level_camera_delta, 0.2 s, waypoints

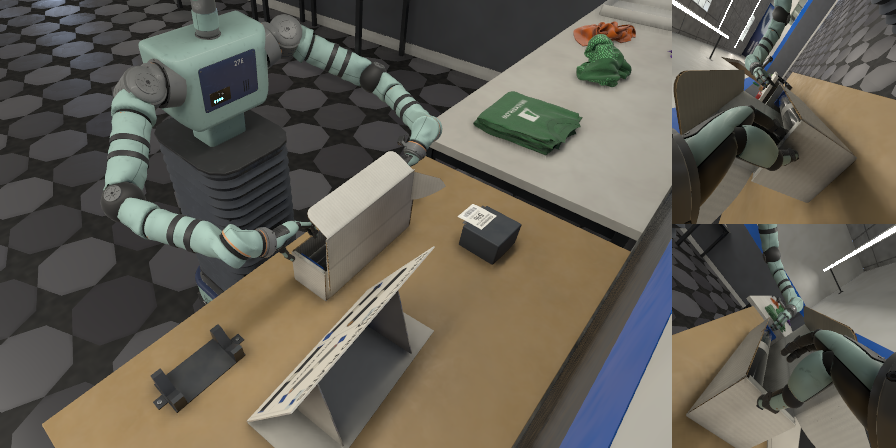R -92 768 729, 41 89 21, 62 -44 65, 63, tips 13 2 104, 18 78 105, 3 77 106. L 152 810 979, -15 94 -32, 65 34 68, 5, tips 13 -31 104, 19 -47 105, 2 -48 105. Base. Camera 1705, -1 69 72, 100 1 0

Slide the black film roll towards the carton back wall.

R509490513515510496518t500482496i500517496m500518497 L500502500500500500495t503475489i497517492m501509496 B500500500
